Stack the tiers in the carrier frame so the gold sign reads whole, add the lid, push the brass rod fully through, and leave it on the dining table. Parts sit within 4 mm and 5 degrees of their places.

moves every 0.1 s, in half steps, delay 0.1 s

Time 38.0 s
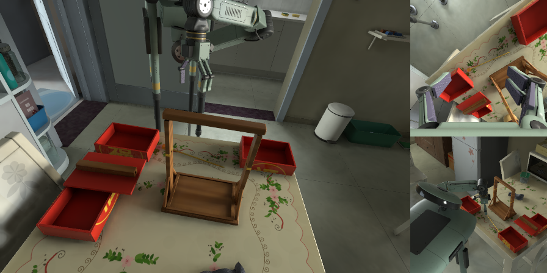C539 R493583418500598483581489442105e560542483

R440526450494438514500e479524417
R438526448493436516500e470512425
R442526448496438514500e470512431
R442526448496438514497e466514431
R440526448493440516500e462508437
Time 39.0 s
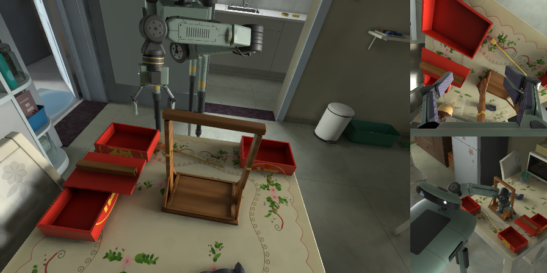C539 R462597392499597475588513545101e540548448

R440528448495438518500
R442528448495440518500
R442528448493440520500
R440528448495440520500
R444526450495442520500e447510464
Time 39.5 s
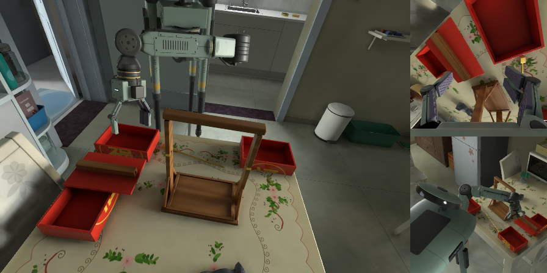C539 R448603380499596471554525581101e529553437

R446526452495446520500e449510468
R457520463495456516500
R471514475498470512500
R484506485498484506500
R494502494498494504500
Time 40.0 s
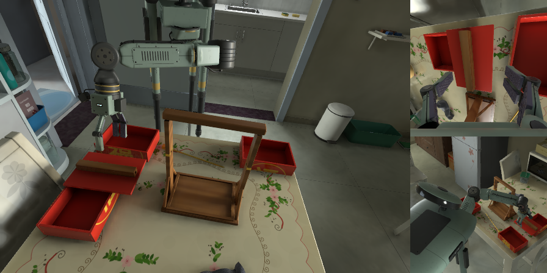C539 R435609370498595469512532594101e517556430

hold
hold
hold
hold
hold
R504522494500500498500
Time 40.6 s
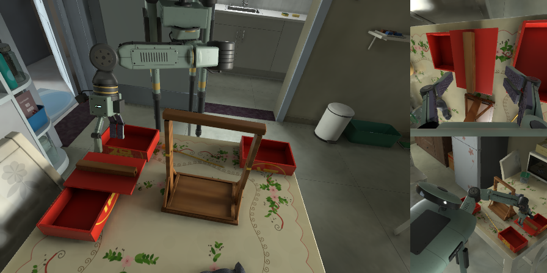C539 R434610369497595468509533594101e517556429

R506546488
R505564482e498528492
R503562480502500500495e494526492
R501550482
R500536488
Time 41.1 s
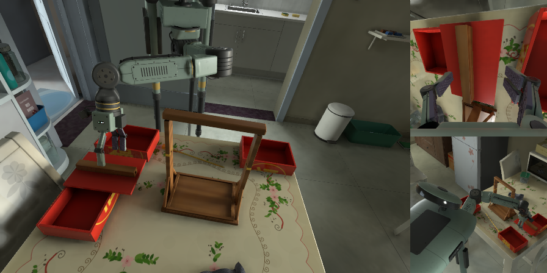C539 R435622365498595469509532594100e516561428

R498518494
hold
hold
R502500500498500500474
hold
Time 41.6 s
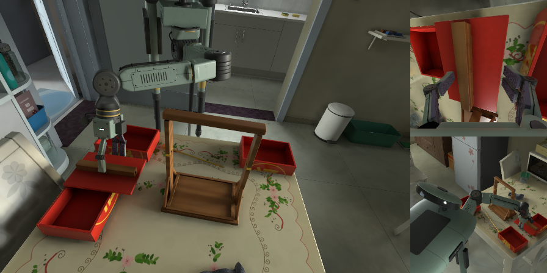C539 R435625364498595468509532594096e516564427

hold
hold
hold
hold
hold
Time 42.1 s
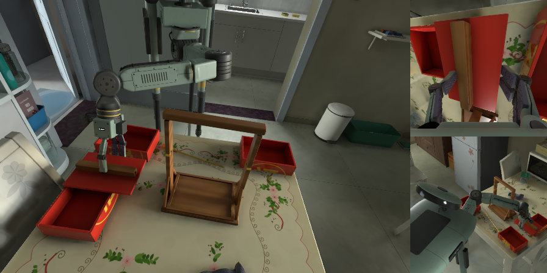C539 R436625364498595468509532594087e516564427

hold
hold
hold
R498474500
R500444502
R506412514e506454512
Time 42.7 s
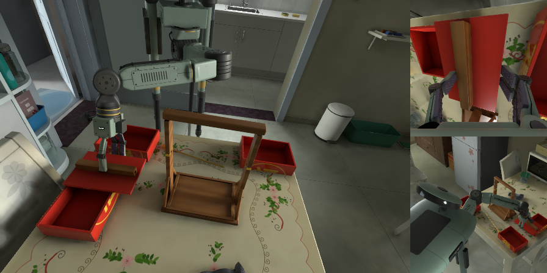C539 R435620364498595468510532594087e516562428

R517406535500500500500e519448521
R530428563e541456531
R541464587e563472542
R551488602e572482548
R555496602502502500500e574488552
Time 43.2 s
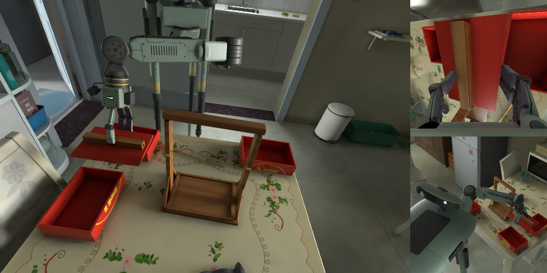C539 R442606378498595467510533594087e524553434

R565500596e578496559
R579504585e582502569
R596504565e586512579
R607504543e585520587
R611506518e577526587
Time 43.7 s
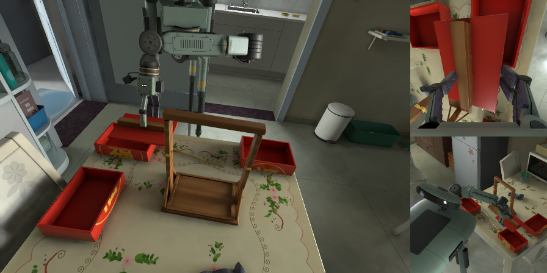C539 R462606399497595468511532594087e545553450

R614508500e565528584
R616508490e557532582
R619506486500500498500e549530580
R619504484500502498500e542528575
R617506482e534528569
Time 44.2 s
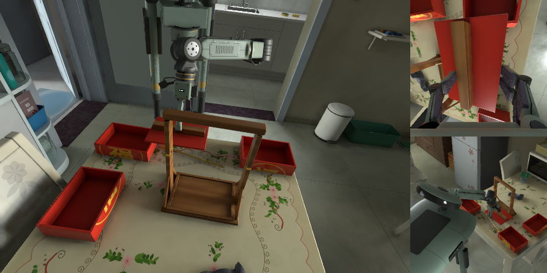C539 R494608398497595469512531594087e563562475

R617506482500500500500e528526565
R617506484e520522557
R617506484e518520555
R615506484e513520542
R617506484e511520538
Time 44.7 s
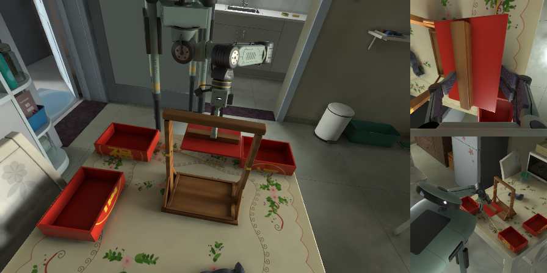C539 R520610394496595469512531594087e568567488

R617506484500500500500e507516528
R615506484e505514522
R613504484e503510516
R613504484e502510506
R615506480500500498500e500512496
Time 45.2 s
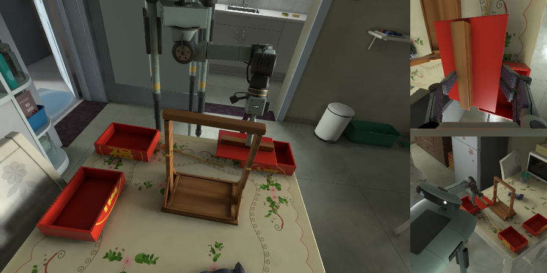C539 R550612389496595470512530594087e570571495

R605508467e497510480
R596510449e491504458
R570514424e482500427
R541518401498502498500e471500401
R506516390498502498500e461502391
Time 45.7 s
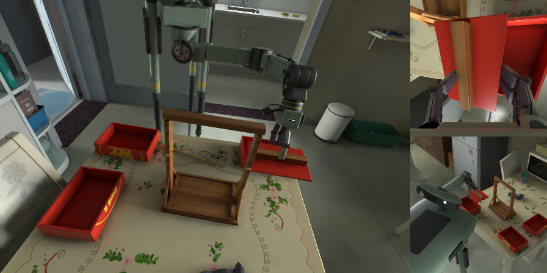C539 R574615377496596471512530595087e569573486

R485512391e455502393
R475508415e461498417
R480506443e472500445
R487502468e485498474
R493496482
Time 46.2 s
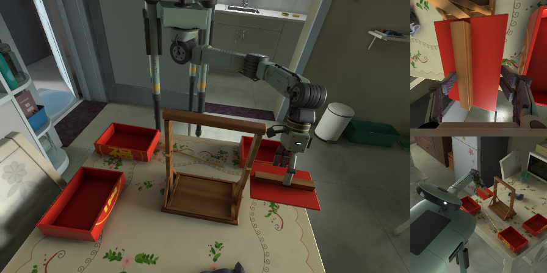C539 R572619356496596471513530595087e559574463

R496500494
hold
R498498500
hold
hold
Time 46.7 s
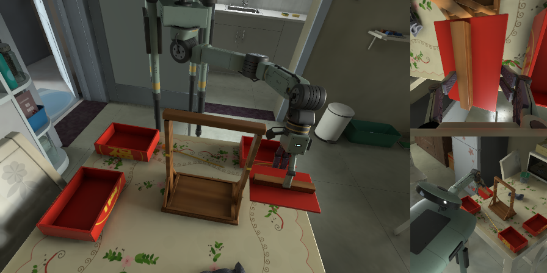C539 R571619355496595470513530594087e558574462

hold
R500518500
R500540500
R500562500498500500500
R500568502
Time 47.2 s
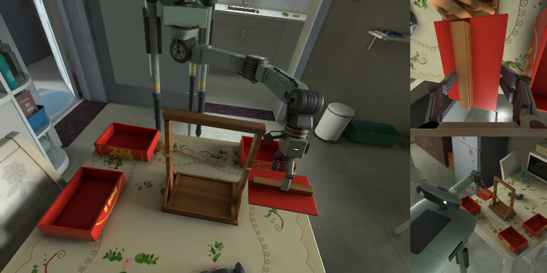C539 R571624355496595470513530594087e558576462

R500566502e504534508
R500554502e502526504
R500536500e502512506
R500524502e502512504
R500508500e500508502
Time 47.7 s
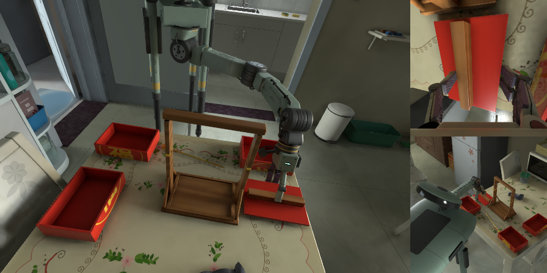C539 R571638355497595469513531594087e559583463

R498502500500500500513e500500500
hold
hold
hold
hold
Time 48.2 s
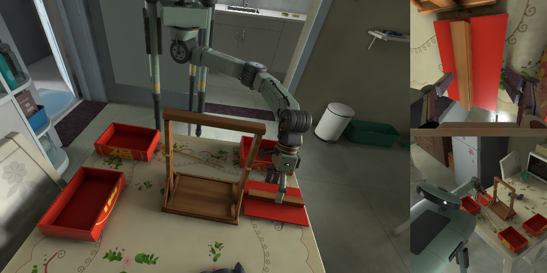C539 R571639355497595469513531594100e559584463

hold
R500474500
R500444502500500500488
R504412512500502496500
R509402526500506492460
R510422552501514484460e526452553
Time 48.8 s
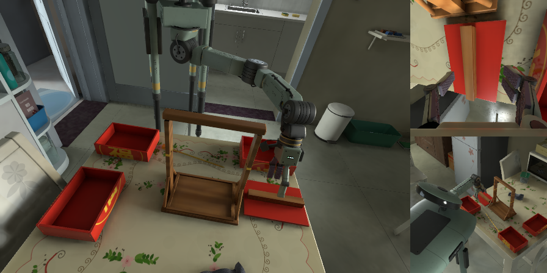C539 R571629356497595469514531594092e559579464

R500452572501520478460
R462478571503526478465
R418490553503530484473
R391498532502532490500e509490528
R385500522502530494500e502488508
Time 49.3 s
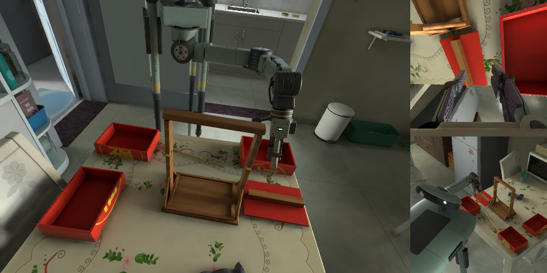C539 R562617371507595469538526589044e566571480

R381502518502530496500e498494496
R381502516502528496500e496498490
R379502516500528496500e493492482
R383500514500526496500e491492478
R381500514500528498500e489492474
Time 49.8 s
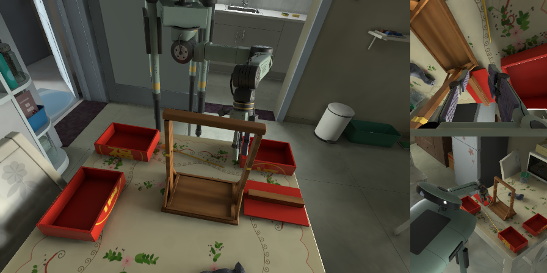C539 R535617376505595468558523578040e566569479

R381500516500528498500
R381500516500528496500
R385500514500526496500
R383500514498528496500e474490451
R381500516498528496500e470484449
